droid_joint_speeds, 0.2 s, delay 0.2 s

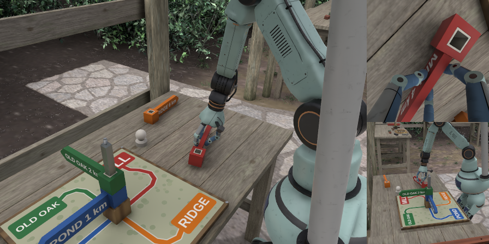R joints 23 31 125 55 19 -96, 375 -117 797, 16 16 -98, 92 32 20, 37, tips 0 -8 147, 29 20 148, -30 20 147. Torso joints 255. Base. Camera -99 651 1434, 51 -68 -52, -80 -60 1

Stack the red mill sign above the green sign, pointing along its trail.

[-0.39, -0.62, 0.27, -0.58, -0.18, 1.08, 0.84, 0.000, 0.000, 0.000, 0.000, 0.000, 0.000, 0.000, 0.000, 0.000, 0.000, 0.000, 0.000, 0.00]
